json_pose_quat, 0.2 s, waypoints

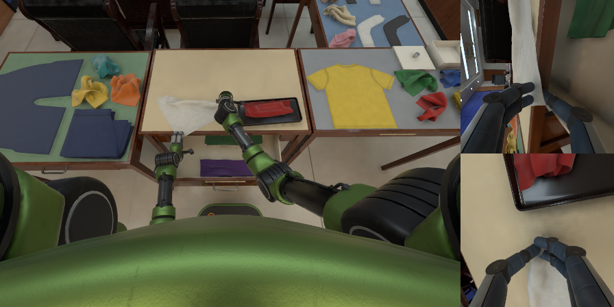R 674 20 820, 43 0 -90, -90 0 -43, 0, tips 0 -4 143, 12 4 144, -12 8 146. L 517 256 782, 94 0 -35, -35 0 -94, 7, tips 0 12 145, 12 -12 147, -12 -12 147. Base. Head 0 69. Camera 89 1 1638, 36 0 -93, 0 -100 0
{"right": {"position": [0.674, 0.020, 0.820], "rotation": [0.155, -0.691, 0.688, -0.158], "gripper": 0.000, "thumb": [0.000, -0.004, 0.143], "index": [0.012, 0.004, 0.144], "middle": [-0.012, 0.008, 0.146]}, "left": {"position": [0.517, 0.256, 0.782], "rotation": [0.404, -0.582, 0.578, -0.404], "gripper": 0.007, "thumb": [0.000, 0.012, 0.145], "index": [0.012, -0.012, 0.147], "middle": [-0.012, -0.012, 0.147]}, "base": [0.000, 0.000, 0.000], "head": [0.000, 1.198]}

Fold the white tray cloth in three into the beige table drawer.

{"right": {"gripper": 0.001, "thumb": [0.000, 0.003, 0.140], "index": [0.012, 0.000, 0.142], "middle": [-0.012, 0.000, 0.142]}, "left": {"position": [0.516, 0.256, 0.784], "rotation": [0.404, -0.582, 0.579, -0.404], "gripper": 0.000, "thumb": [0.000, 0.007, 0.145], "index": [0.012, -0.007, 0.147], "middle": [-0.012, -0.007, 0.147]}}
